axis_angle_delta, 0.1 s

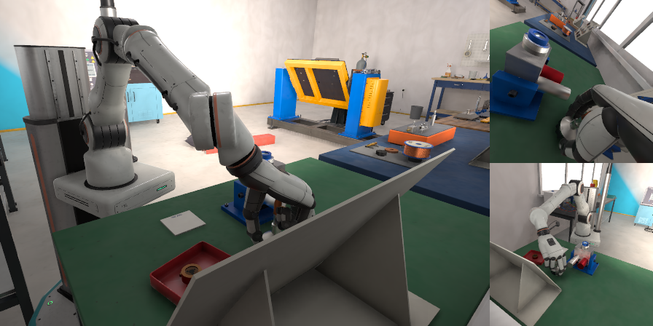R 726 -96 27, 0 0 -100, 64 77 0, 47, tips 21 32 176, 34 100 178, 9 100 178, -14 58 85, -30 58 76. Camera 927 -580 381, -47 81 -34, 86 51 3

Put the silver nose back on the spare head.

position: 0.0 0.1 1.9; rotation: 0.00 0.13 0.99 0.3; gripper: 3.3; thumb: 0.3 3.1 -0.8; index: -0.2 -1.6 -0.4; middle: 0.0 -1.6 -0.5; ring: -0.1 0.1 -0.3; little: 0.0 0.0 -0.2
